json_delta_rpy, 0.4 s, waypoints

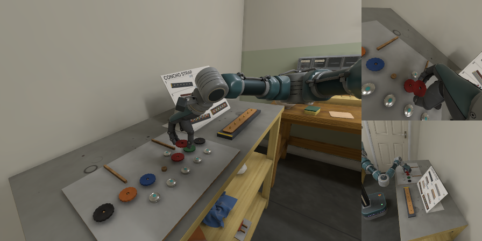R 535 -230 75, 2 0 -100, 98 -21 2, 40, tips 15 17 124, 24 72 126, 6 72 125, -10 41 56, -22 42 51. Base. Camera 283 194 352, 47 -80 -37, -88 -47 -9

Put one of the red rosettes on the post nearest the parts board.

{"arm": {"position": {"x": -35.3, "y": -90.8, "z": -1.1}, "rotation": {"roll": -0.1, "pitch": 0.5, "yaw": 0.0}, "grip": 0.26, "thumb": {"thumb_x": 0.9, "thumb_y": 12.5, "thumb_z": -1.9}, "index": {"index_x": -0.9, "index_y": -6.7, "index_z": -1.2}, "middle": {"middle_x": 0.0, "middle_y": -5.5, "middle_z": -1.0}, "ring": {"ring_x": -0.2, "ring_y": 2.2, "ring_z": -1.1}, "little": {"little_x": 0.2, "little_y": 0.3, "little_z": -0.4}}}
